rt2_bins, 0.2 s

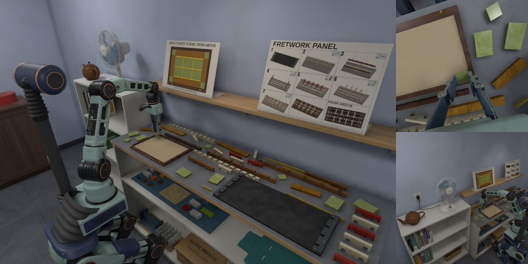R 510 168 49, 0 0 -100, 0 100 0, 33. Base. Camera -290 -993 694, 64 63 -43, 69 -72 -4

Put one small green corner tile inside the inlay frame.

0 128 129 127 128 128 128 214 128 128 128
